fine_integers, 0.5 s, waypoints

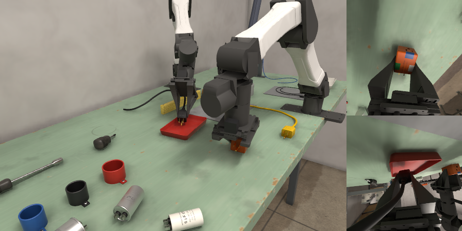R 403 -13 40, 64 33 -69, -47 88 -2, 29. L 440 217 24, -11 -5 -99, -19 98 -3, 40. Camera 998 487 360, -68 -62 -39, -66 75 -6
40263,-1288,3962,-5796,22722,2263,2903,44030,21730,2390,2918,-30113,645,4000

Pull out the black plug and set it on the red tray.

40971,-620,3019,-5583,22292,2536,1900,44025,21731,2391,2918,-30151,662,2993
